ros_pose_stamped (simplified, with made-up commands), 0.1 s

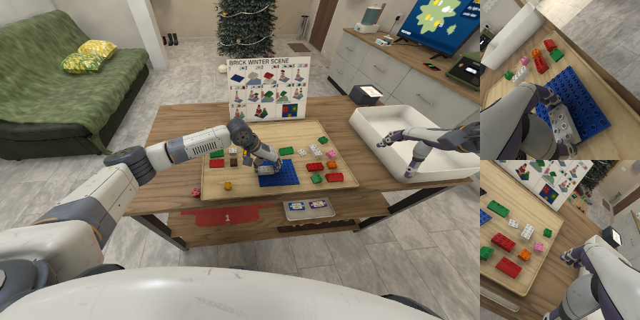R 471 -431 992, 0 0 -100, 98 18 0, 96, tips 15 -12 123, 21 106 124, 4 106 125, -13 107 122, -28 104 102. L 510 -64 832, 0 -1 -100, -15 99 -1, 57, tips 15 -11 125, 24 -84 125, 7 -83 125, -10 -42 56, -22 -42 51. Base. Head 5 51. Camera 125 7 1364, 62 6 -78, 9 -100 0
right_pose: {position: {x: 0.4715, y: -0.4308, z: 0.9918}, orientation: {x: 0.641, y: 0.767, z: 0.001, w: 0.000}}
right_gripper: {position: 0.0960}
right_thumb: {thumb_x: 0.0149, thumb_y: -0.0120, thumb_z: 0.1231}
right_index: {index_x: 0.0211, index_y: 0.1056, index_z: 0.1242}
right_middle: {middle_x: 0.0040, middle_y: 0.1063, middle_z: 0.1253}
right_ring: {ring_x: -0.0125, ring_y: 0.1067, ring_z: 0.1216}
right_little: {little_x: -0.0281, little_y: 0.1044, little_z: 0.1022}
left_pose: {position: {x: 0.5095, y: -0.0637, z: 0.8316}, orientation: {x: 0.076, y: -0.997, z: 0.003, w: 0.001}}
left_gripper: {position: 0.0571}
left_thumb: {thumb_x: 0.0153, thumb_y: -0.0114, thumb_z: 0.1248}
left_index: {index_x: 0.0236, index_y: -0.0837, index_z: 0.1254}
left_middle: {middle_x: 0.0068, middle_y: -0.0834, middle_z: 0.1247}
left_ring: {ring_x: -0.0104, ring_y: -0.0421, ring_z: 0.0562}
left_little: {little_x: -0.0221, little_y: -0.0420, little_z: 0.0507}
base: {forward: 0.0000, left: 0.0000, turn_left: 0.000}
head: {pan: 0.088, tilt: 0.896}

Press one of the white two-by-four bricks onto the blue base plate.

right_pose: {position: {x: 0.4718, y: -0.4309, z: 0.9917}, orientation: {x: 0.641, y: 0.767, z: 0.001, w: 0.000}}
left_pose: {position: {x: 0.5056, y: -0.0649, z: 0.8286}, orientation: {x: 0.076, y: -0.997, z: 0.000, w: 0.001}}
left_gripper: {position: 0.0424}
left_thumb: {thumb_x: 0.0186, thumb_y: -0.0530, thumb_z: 0.1130}
left_index: {index_x: 0.0225, index_y: -0.0619, index_z: 0.1220}
left_middle: {middle_x: 0.0060, middle_y: -0.0606, middle_z: 0.1188}
left_ring: {ring_x: -0.0106, ring_y: -0.0423, ring_z: 0.0561}
left_little: {little_x: -0.0217, little_y: -0.0420, little_z: 0.0505}
base: {forward: -0.0001, left: 0.0000, turn_left: 0.000}
